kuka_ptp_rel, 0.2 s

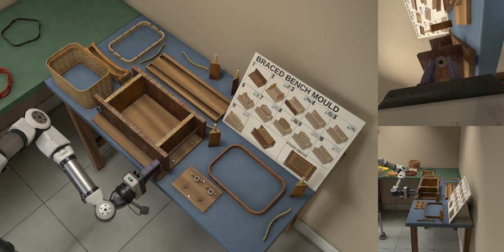R joints -53 65 129 119 41 -96 -17, 742 -37 66, 97 25 0, 0 0 -100, 28. Torso joints 686. Base. Camera 518 -620 1264, 28 46 -84, 85 -53 -1

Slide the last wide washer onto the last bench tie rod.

PTP_REL {A1 -0.01, A2 0.10, A3 -0.33, A4 -0.41, A5 -0.24, A6 0.53, A7 -0.13}
GRIP(0.0)
